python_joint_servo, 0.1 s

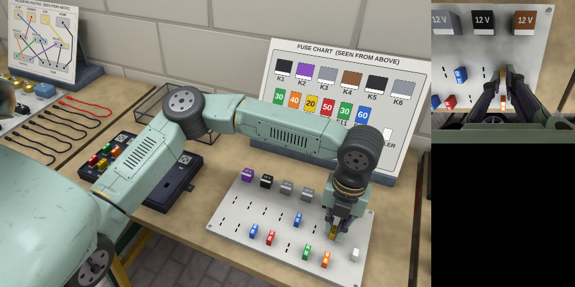R joints 4 109 89 89 70 91 -94, 576 -418 27, -1 0 -100, 2 -100 0, 11. Torso joints 584. Base. Camera 80 -411 675, 65 39 -65, 47 -88 -5
arm.servo_j([0.065, 1.907, 1.560, 1.553, 1.227, 1.588, -1.639])
arm.gripper.move(0.011)
torso.move(0.584)
base.move(0.000, 0.000, 0.000)

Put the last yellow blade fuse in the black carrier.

arm.servo_j([0.061, 1.933, 1.518, 1.530, 1.203, 1.636, -1.630])
arm.gripper.move(0.000)
